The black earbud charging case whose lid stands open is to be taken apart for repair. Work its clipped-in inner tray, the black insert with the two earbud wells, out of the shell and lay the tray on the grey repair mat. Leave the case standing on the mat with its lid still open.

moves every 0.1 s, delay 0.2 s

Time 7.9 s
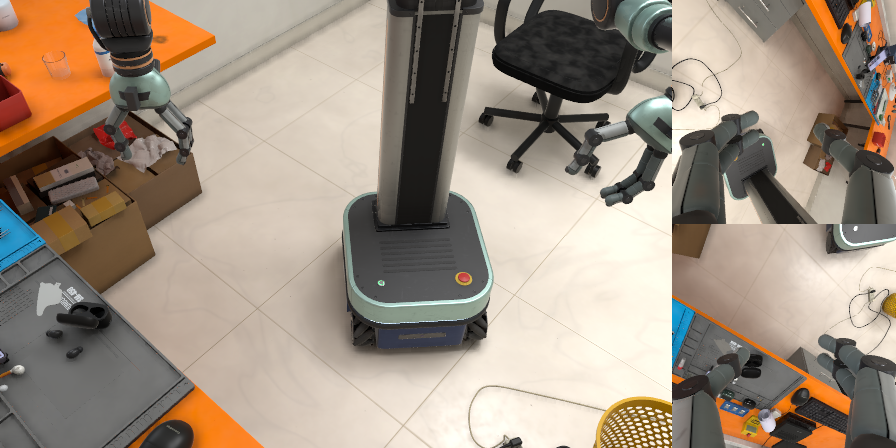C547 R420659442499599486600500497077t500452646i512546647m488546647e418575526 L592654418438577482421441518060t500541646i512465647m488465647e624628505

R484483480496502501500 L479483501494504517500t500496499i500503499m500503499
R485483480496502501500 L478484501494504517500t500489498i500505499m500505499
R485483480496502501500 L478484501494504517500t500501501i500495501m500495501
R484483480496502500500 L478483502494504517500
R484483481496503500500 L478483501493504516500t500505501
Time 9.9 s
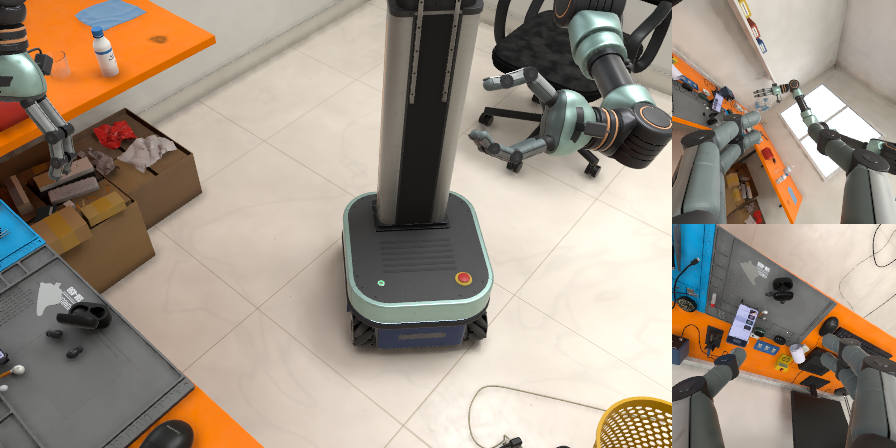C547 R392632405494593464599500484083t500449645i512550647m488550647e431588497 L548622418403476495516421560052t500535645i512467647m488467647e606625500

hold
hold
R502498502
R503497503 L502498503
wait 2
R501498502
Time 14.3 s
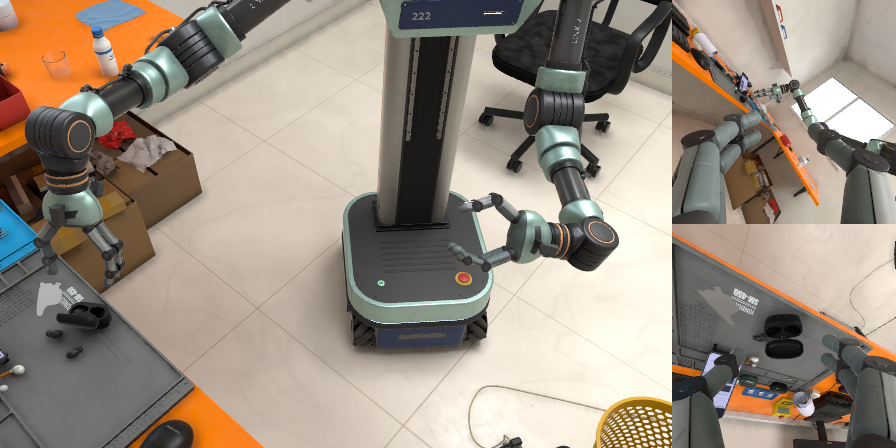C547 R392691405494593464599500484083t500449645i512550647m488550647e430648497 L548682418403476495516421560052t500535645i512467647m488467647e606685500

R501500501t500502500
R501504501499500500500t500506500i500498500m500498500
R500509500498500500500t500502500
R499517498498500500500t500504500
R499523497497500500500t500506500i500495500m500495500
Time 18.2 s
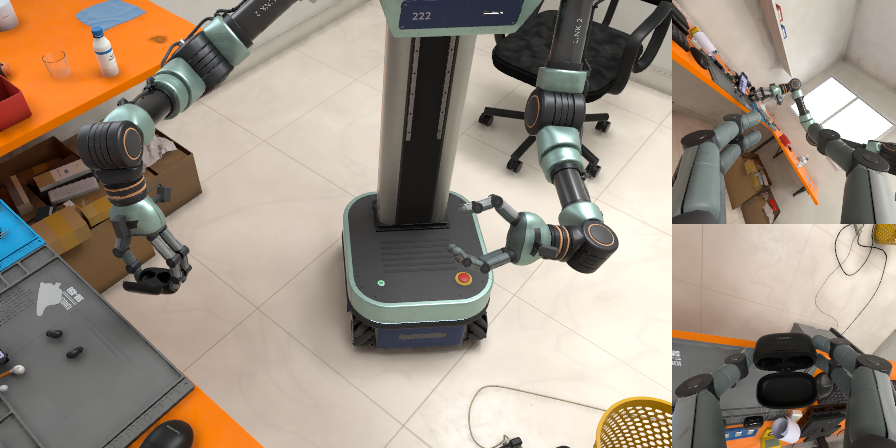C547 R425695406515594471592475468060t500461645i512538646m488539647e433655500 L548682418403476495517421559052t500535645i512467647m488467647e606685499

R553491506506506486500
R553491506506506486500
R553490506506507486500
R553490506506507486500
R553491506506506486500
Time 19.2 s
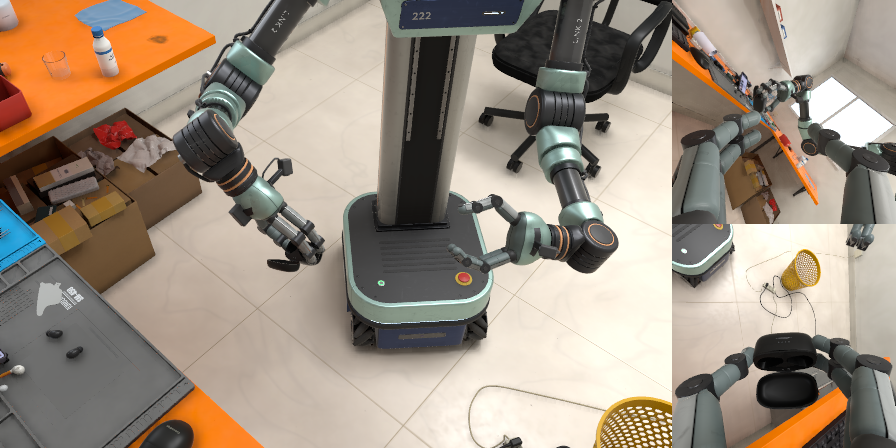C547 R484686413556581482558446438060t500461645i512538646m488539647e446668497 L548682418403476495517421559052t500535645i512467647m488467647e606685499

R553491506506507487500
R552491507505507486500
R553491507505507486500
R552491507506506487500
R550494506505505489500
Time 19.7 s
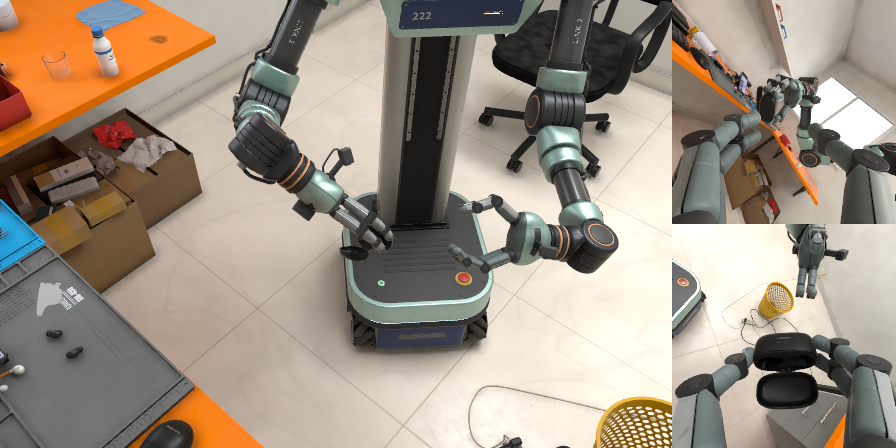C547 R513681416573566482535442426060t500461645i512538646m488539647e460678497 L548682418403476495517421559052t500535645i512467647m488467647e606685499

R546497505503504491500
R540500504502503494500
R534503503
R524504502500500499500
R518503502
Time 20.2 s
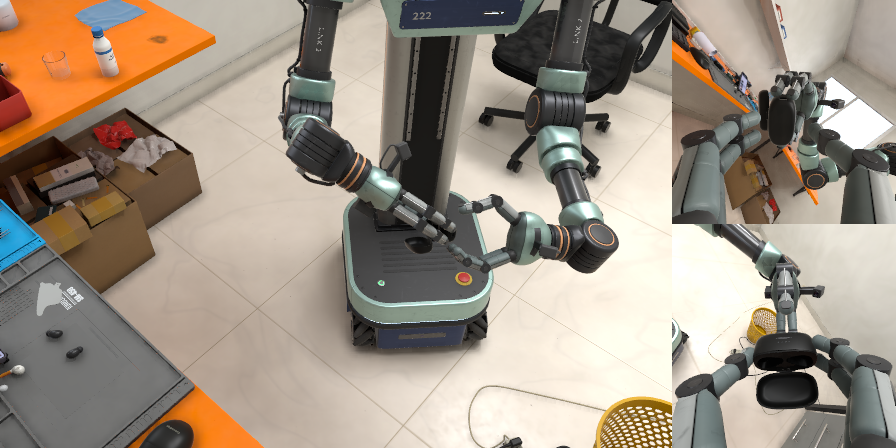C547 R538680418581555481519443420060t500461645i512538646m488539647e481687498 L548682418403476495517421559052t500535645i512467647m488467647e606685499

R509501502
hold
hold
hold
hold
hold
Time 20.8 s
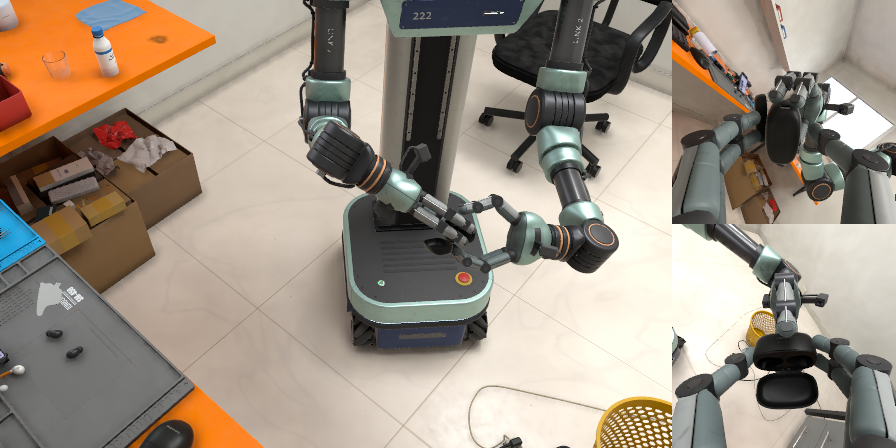C547 R544681419582554481519443420060t500461645i512538646m488539647e491688499 L548682418403476495517421559052t500535645i512467647m488467647e606685499

R499500500 L499499501
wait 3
R500499501 Lt500496500i500504500m500504500
Lt500488500i500512500m500512500
hold
Lt500489500i500511500m500511500
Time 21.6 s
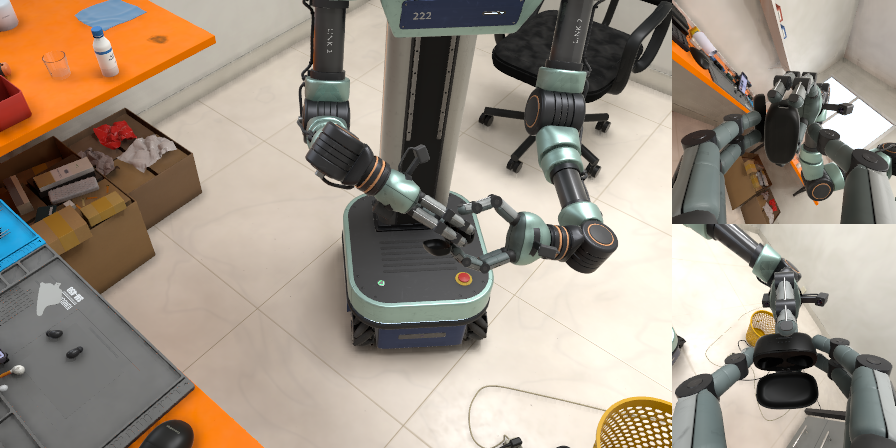C547 R544681418582554481519443420060t500461645i512538646m488539647e491688499 L547682418403476495517421559049t500534645i512468647m488468647e605685499

Lt500496499i500503499m500503499
L501498501t500489496i500509497m500509497
Lt500480491i500516494m500516494
Lt500479490i500518493m500518493
Lt500477490i500521493m500522493
hold
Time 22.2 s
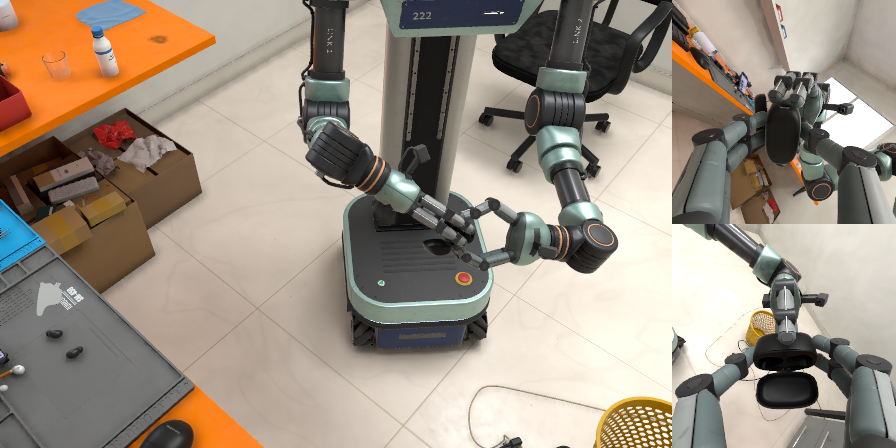C547 R544681418582554481519443420060t500461645i512538646m488539647e491688499 L548682418403476495517421559030t500523645i512476646m488475647e605685499

Lt500478491
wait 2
Rt500508499i500494499m500493499
Rt500499500i500499500m500500501
Rt500498500i500502500m500502500
Rt500497500i500503500m500503500
Rt500497500i500504500m500503500
hold
Rm500501500 L500499501
Rt500499500
R497497502t500499500
R492494503
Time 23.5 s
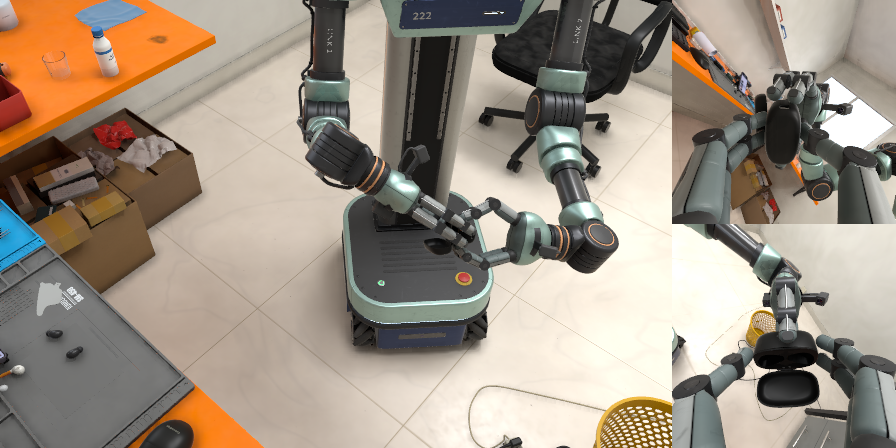C547 R544681418582554481519443420069t500457645i512543647m488543647e491688499 L548682418403476495517421559029t500522644i512476646m488476646e606685499

R488493503503500498500
R486493502507499495500
R485495500510499492500
R486497499512499491500
R488499499513499490500
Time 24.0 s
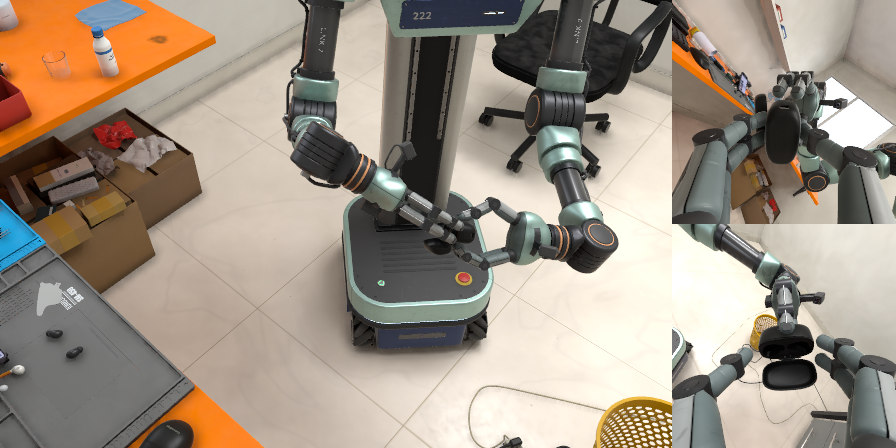C547 R538679419585551485517448416069t500456645i512543647m488543647e484687498 L548682418403476495517421559029t500522644i512476646m488476646e606685499

R490500498514499490500
R491501498514499490500
R491501498514499489500
R493500498512499490500
R494500499510499492500
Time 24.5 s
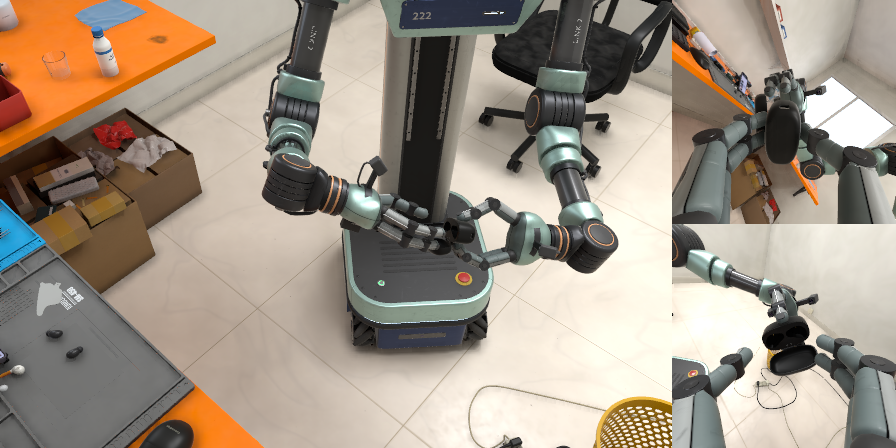C547 R532679418593537498511469405069t500456645i512543647m488543647e475683495 L548682418403476495517421559029t500522644i512476646m488476646e605685499

R495501500508499494500
R497501500506499496500
R499499500504500498500
hold
R500499501500500500500
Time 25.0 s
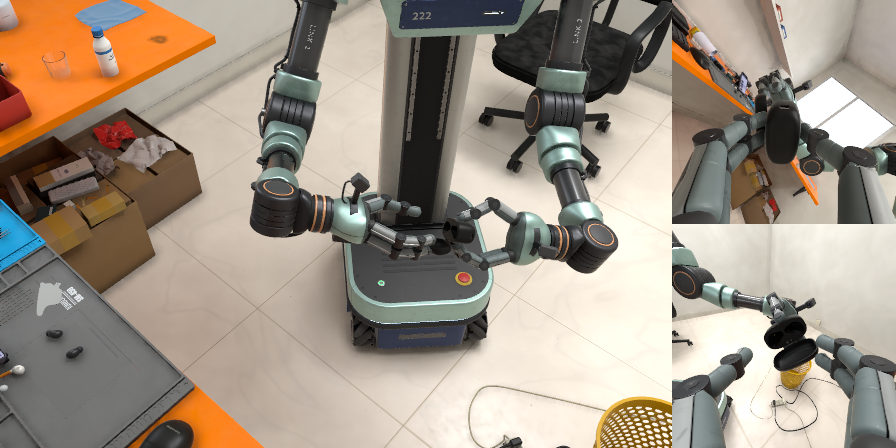C547 R529679417597525505509484402069t500456645i512543647m488543647e473681492 L547682418403476495517421559029t500522644i512476646m488476646e605685499

hold
hold
Rt500518500i500486500m500515499
Rt500515502i500489502m500510501
Rt500515502i500490502m500509501
Rt500514500i500490501m500505501
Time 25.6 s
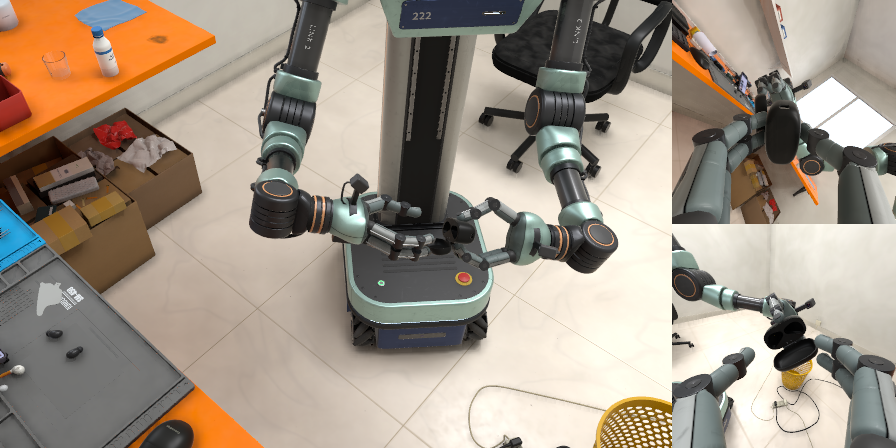C547 R529679417597524505509485402062t500463646i512538647m488549647e473681492 L548682418403476495517421559029t500522644i512476646m488476646e605685499

Rt500516499i500488500m500506501
Rt500514498i500487499m500506500
Ri500487499m500506500
Ri500488499m500506500
Ri500491499m500506500
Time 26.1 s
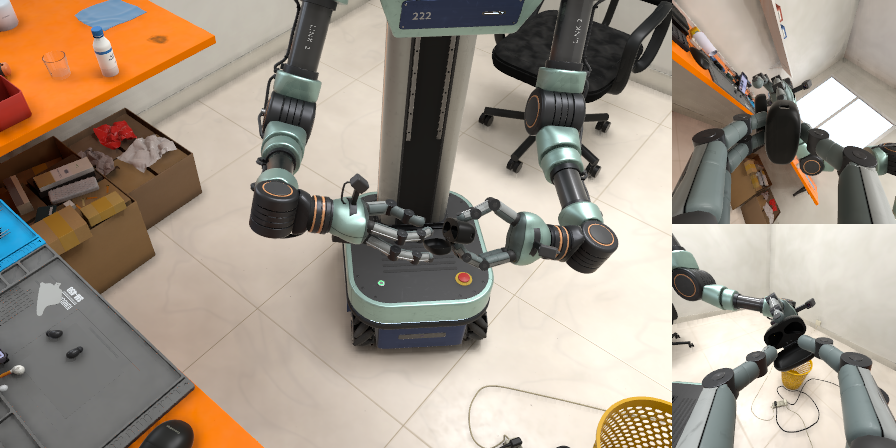C547 R529679417597524505509485402038t500485646i512522648m488559648e473681492 L548682418403476495517421559029t500522644i512476646m488476646e605685499

Rm500506500
Rm500506499
Rm500506499
R502499501m500506499
R507500501499500500500m500505499
R514502502498500500500
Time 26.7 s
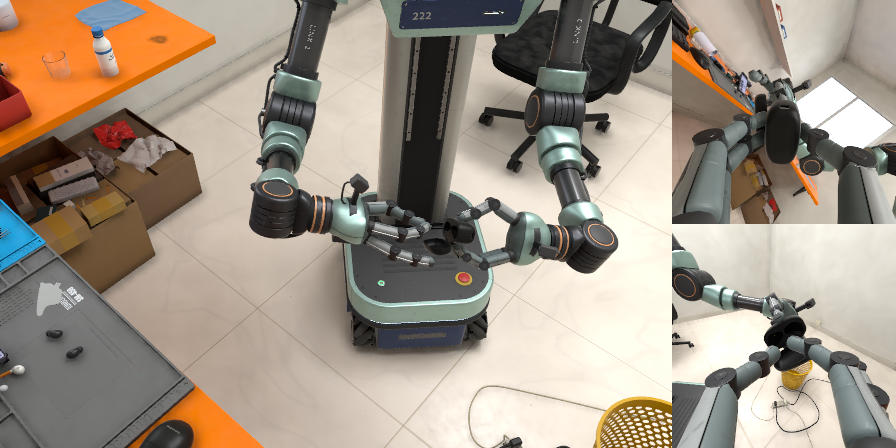C547 R529679417597524505509485402036t500487645i512511647m488570647e473681492 L548682418403476495517421559029t500522644i512476646m488476646e605685499

R521503502498500500500
R523504502
R519503502499500500500
R512502502
R507501501
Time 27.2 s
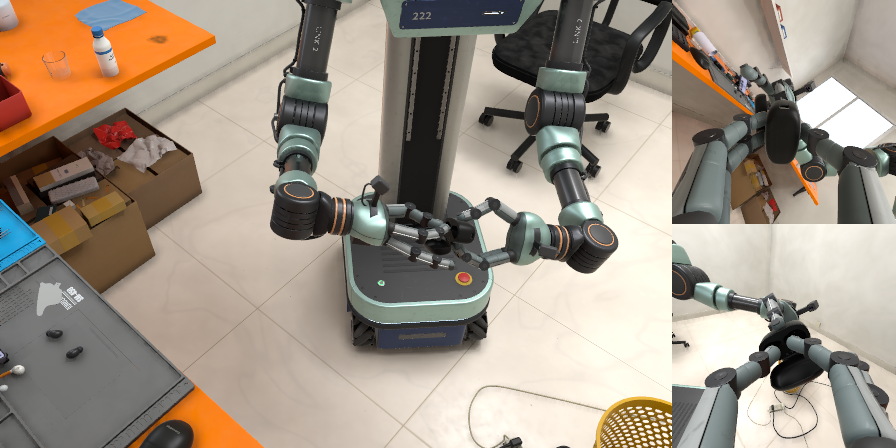C547 R538681417597524505509482402038t500487645i512511647m488574647e479683493 L548682418403476495517421559029t500522644i512476646m488476646e605685499

R506501501
R506500501t500500501
R507500502t500499502
R507500502
R507500501t500497503
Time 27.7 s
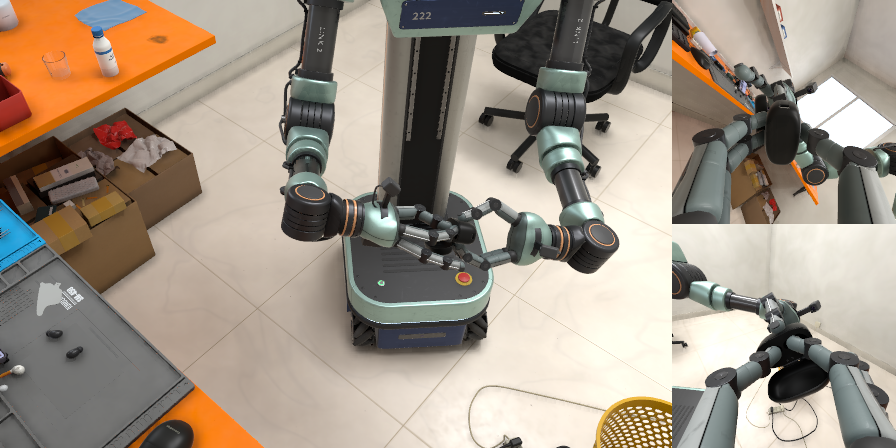C547 R541682418597524505509482402037t500488645i512511647m488574647e483684493 L548682418403476495517421559029t500522644i512477646m488476646e606685499

R506500501t500496502i500500499
Rt500495502
Rt500494501
Rt500494500i500501500
Ri500501501
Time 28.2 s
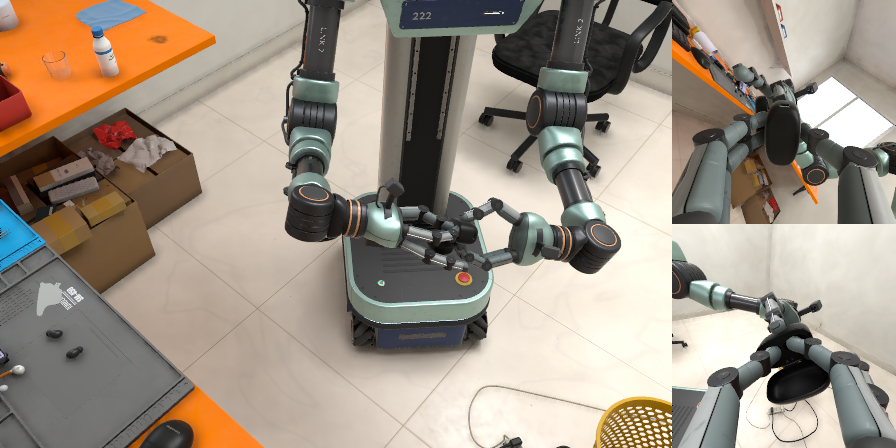C547 R542682418597525505510482402037t500488646i512511646m488574647e484684493 L549683418403476495517421559029t500522644i512477646m488476646e606685499

R505499501
R506500502
R506500502t500501502
Ri500502501
Rt500502504i500503502
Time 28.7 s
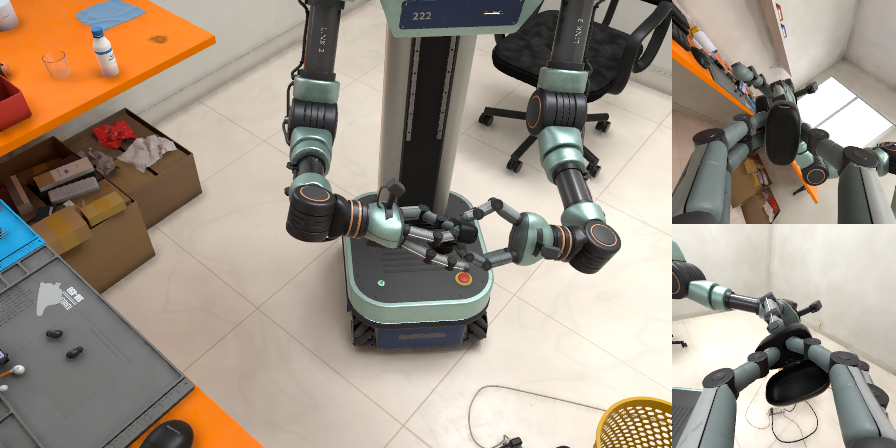C547 R543683418597524505509482402038t500487644i512510646m488574647e484684493 L549683418403476496517421559029t500522644i512477646m488476646e606685499

hold
Rt500509499i500492497
Rt500518491i500484492
Ri500484493 Lt500478492i500521492m500522492
Rt500515492i499486494
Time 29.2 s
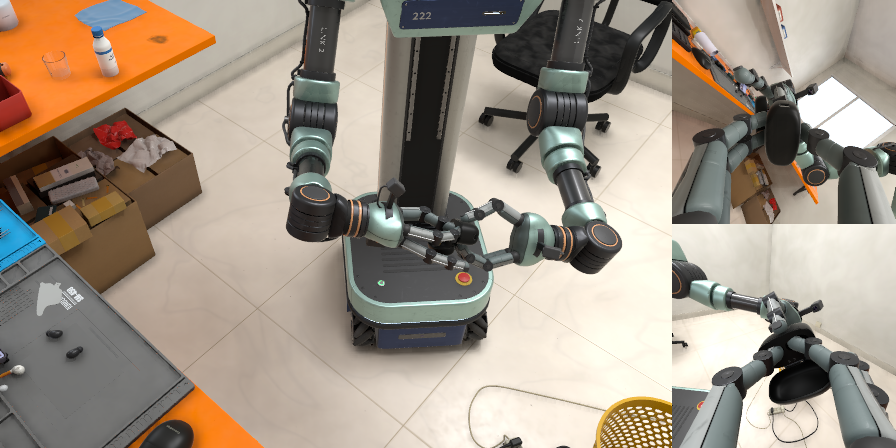C547 R543683418597525505510482402034t500491647i512511647m488574647e484685493 L549683417403476495517421559029t500522644i512477646m488476646e607685499

Rt500513494
Ri499485494
hold
hold
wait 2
R502498500
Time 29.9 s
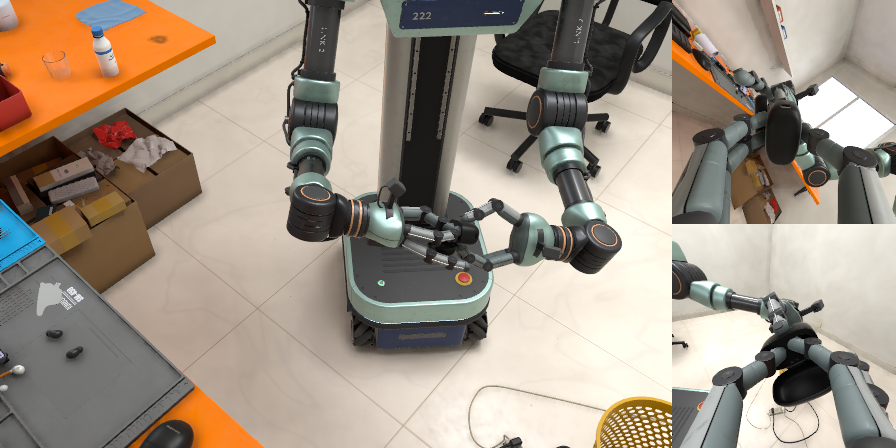C547 R543683418597524505510482402031t500494645i512511646m488574647e484685493 L549683417403476495516422560029t500523644i512477646m488476646e606685499

R500498500
R498498500
R497498500
R496498500
R495498500500500500500
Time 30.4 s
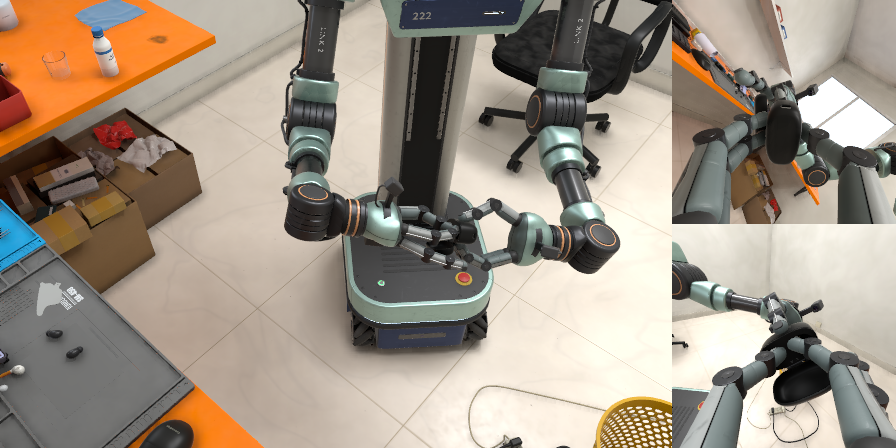C547 R542682418597524505509482402031t500494645i512511647m488574647e484685493 L548682417403476495516422560029t500523645i512477646m488476646e606685499

R492497500
R489496500
R485495500499500501500
R480496499499500502500
R472497496498500506500
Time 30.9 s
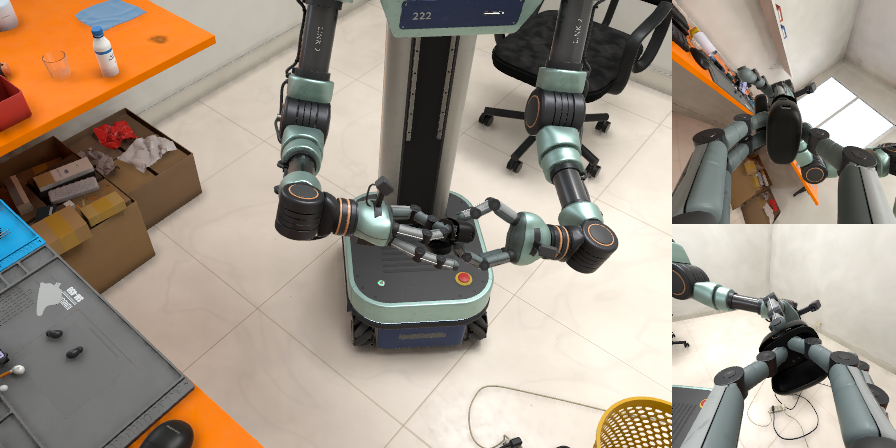C547 R538681418597524505509482402030t500495645i512512647m488574647e481684493 L548682418403476495517421559029t500523645i512477646m488477646e605685499

R465499494496500510500
R459501491494500513500
R456502490494499516500
R454502489494499518500
R454503489493500518500
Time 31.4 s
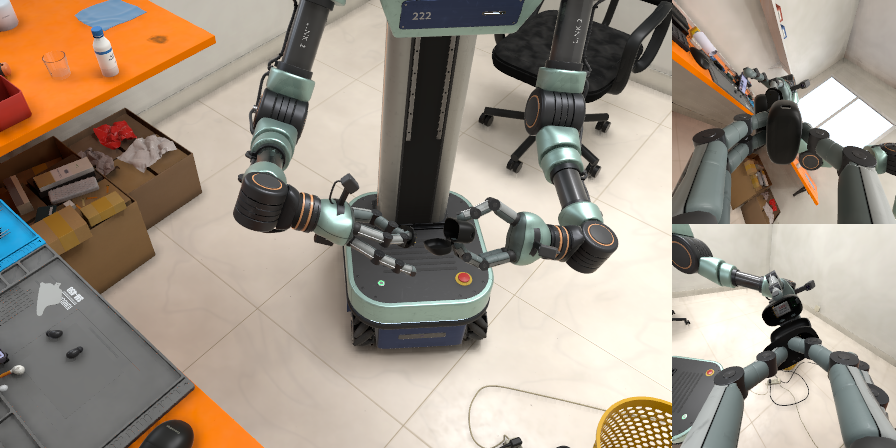C547 R519682414591540503513477403030t500495645i512512647m488574647e469679490 L548682418403476495517421559029t500523645i512477646m488477646e605685499

R455503489493500517500
R453503489493500518500
R455503490494500517500
R456503490493500517500 Lt500477491i500519494m500520493
R455503489493500518500
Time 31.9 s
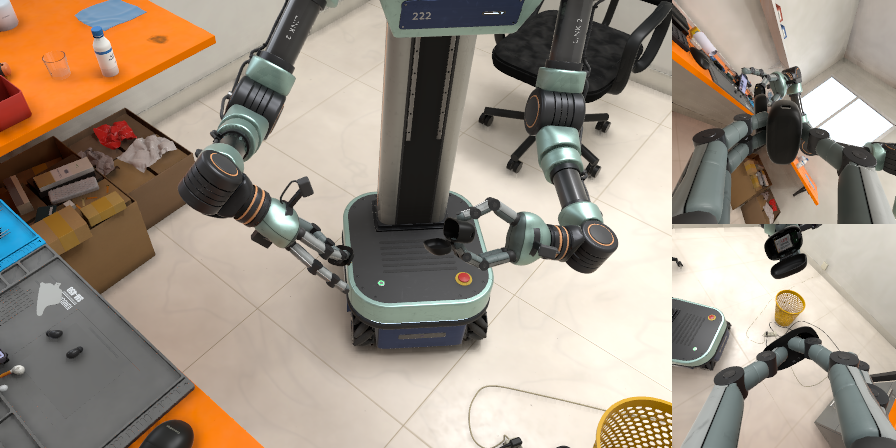C547 R493685407573568496522471407030t500495645i512512647m488574647e458669485 L547682418403476495517421559029t500523645i512477646m488477646e605685499

R455503489493500518500
R456503490493500518500
R455503489493500518500
R455503489493500518500
R455504490494500518500
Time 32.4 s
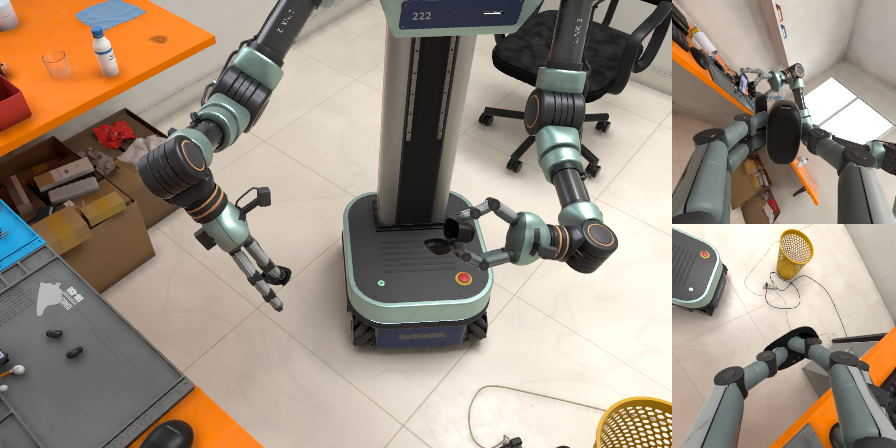C547 R467688400548587486532468411030t500495645i512512647m488574647e452663483 L547682418403476495517421559029t500523645i512477646m488477646e605685499

R456503490493500518500
R455503489493500518500
R455504489493501518500
R455504489493500518500
R456504490493500518500
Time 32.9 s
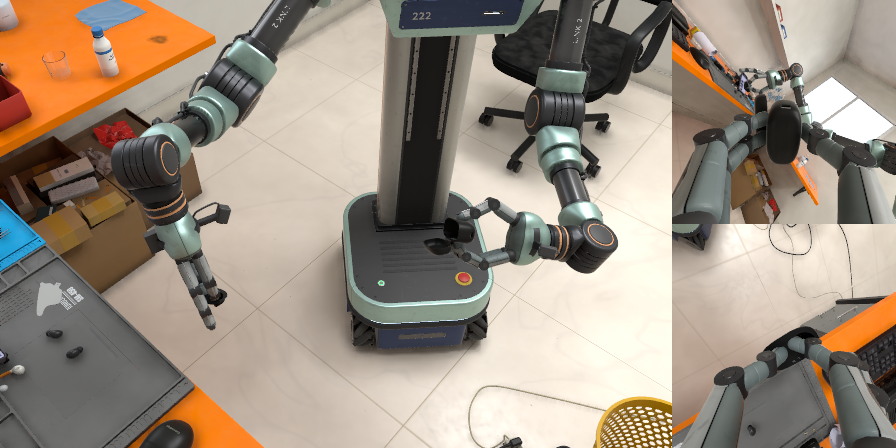C547 R441691393518595475543470415030t500495645i512512647m488574647e449659482 L547682418403476495517421559029t500523645i512477646m488477646e605685499

R456504490493500518500
R457506489493500517500
R459508489493500516500
R466515489494500514500
R475522489496500511500
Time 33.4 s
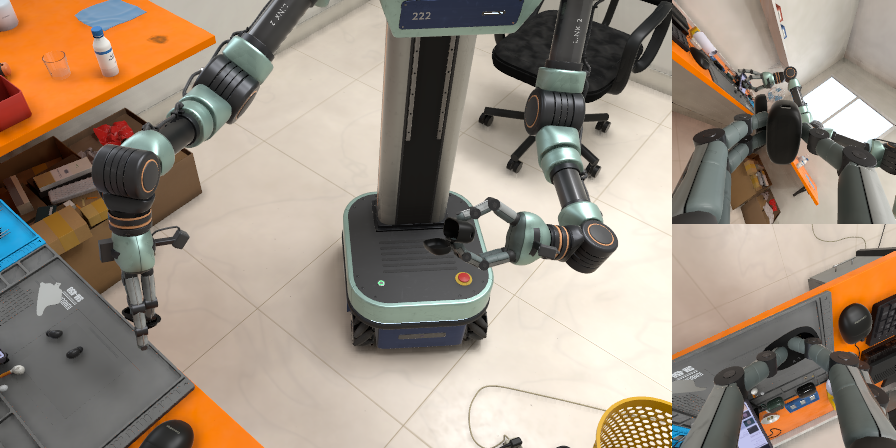C547 R416694386488592463552474419030t500495645i512512647m488574647e447657482 L547682418403476495517421559029t500523645i512477646m488477646e606685499

R487525490497501506500
R494526492498501503500
R499521495
R501515497
R501506499
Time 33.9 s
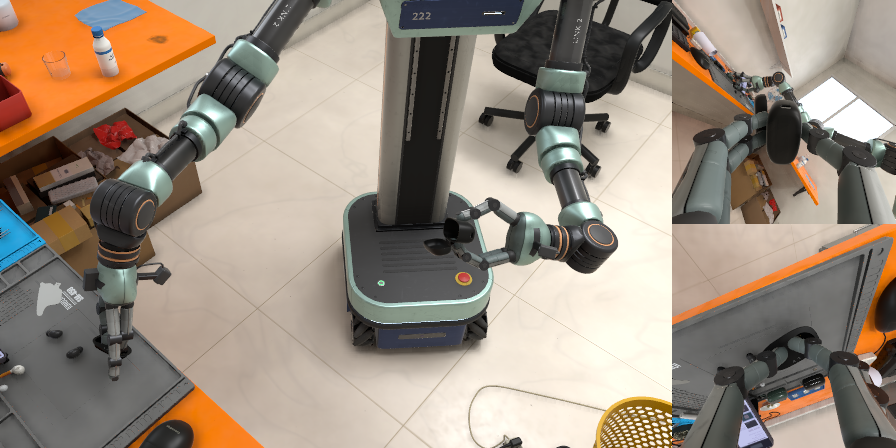C547 R405707381476588459555477420030t500495644i512512647m488574647e450656479 L547682418403476495517421559029t500523645i512477646m488477646e606685499

hold
R501499501
hold
hold
hold
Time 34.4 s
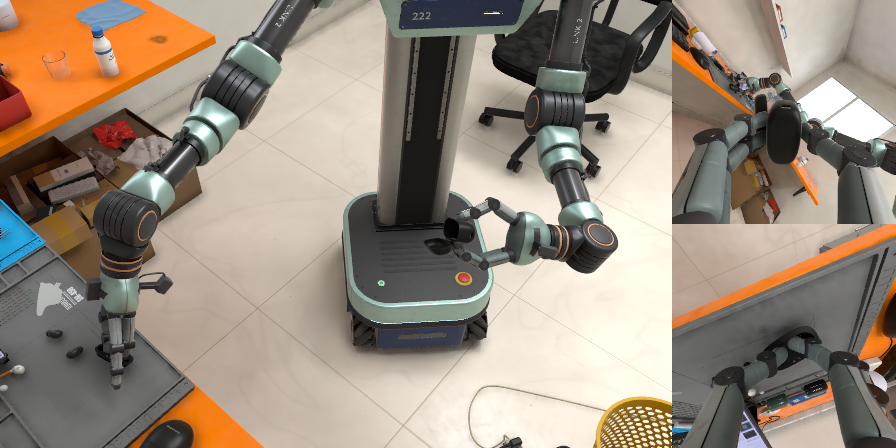C547 R405710380476588458555477420030t500495644i512512647m488574647e452656477 L547682418403476495517421559029t500523645i512477646m488477646e606685499

hold
R502497502
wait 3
Rt500501500i500510500
Rt500501500i500511501
Rt500499500i500511501
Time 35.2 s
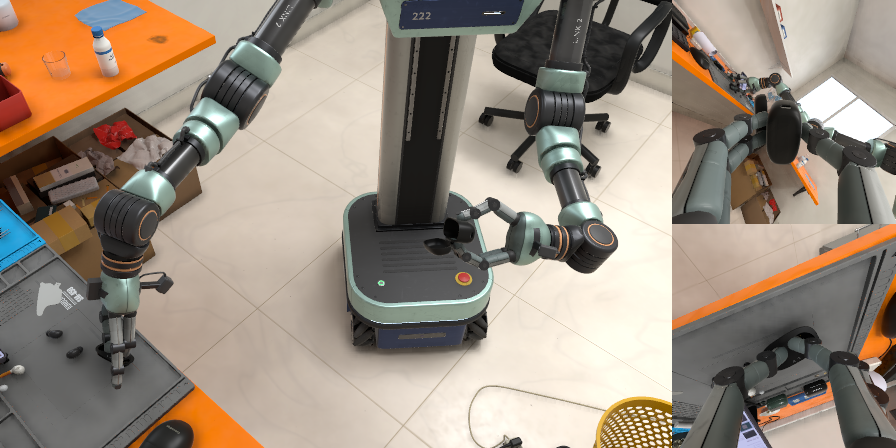C547 R405710380476588458555477420030t500495644i512512647m488574647e452656478 L547682418403476495517421559029t500523645i512477646m488477646e606685499

Rt500499500i500513501
Ri500514501
Ri500515501
Ri500514500
Ri500513499
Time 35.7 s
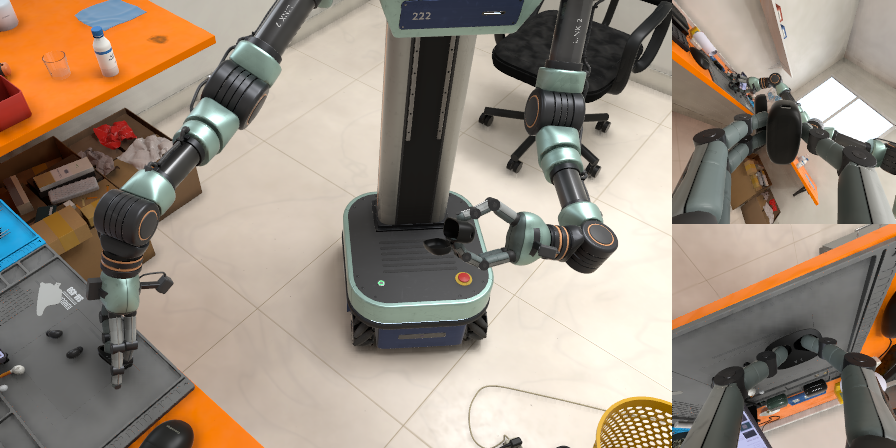C547 R405710380476588458555477420039t500495644i512529648m488574647e452656478 L547682418403476495517421559029t500523645i512477646m488477646e606685499

Ri500512498
Ri500506499
Ri500505499
Ri500500499
hold
